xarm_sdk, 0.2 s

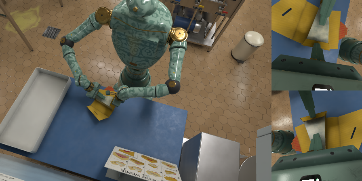R 445 -124 55, 2 67 -74, 100 -4 0, 0. L 449 -37 65, 0 -35 -94, -100 3 -1, 0. Base. Camera 911 184 1292, -44 -8 -90, -31 95 7
right.set_servo_cartesian([445.5, -123.6, 55.5, -179.6, -42.2, 87.4])
right.set_gripper_position(0)
left.set_servo_cartesian([449.3, -37.2, 65.5, -179.4, -20.3, -92.1])
left.set_gripper_position(0)
base.move(0.0, 0.0, 0.0)

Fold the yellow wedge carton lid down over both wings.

right.set_servo_cartesian([473.9, -132.4, 86.4, -180.1, -41.9, 85.1])
right.set_gripper_position(1)
left.set_servo_cartesian([450.2, -32.9, 59.0, -179.5, -20.1, -92.1])
base.move(0.0, -0.1, 0.0)
